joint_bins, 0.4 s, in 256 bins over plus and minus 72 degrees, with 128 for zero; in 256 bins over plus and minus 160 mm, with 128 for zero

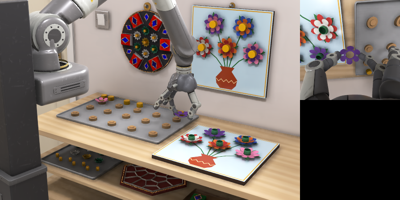R joints 9 53 2 96 -5 32 -113, 641 -66 898, 6 4 -100, -7 100 4, 51, tips 0 -39 176, 30 114 166, 0 35 178, -30 114 165. Torso joints 903. Base. Camera -680 -1134 1527, 69 65 -32, 69 -72 1

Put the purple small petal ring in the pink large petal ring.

144 130 128 124 126 131 120 60 128 128 128 128 128 128 128 128 128 128 128 128 128 128 128 128
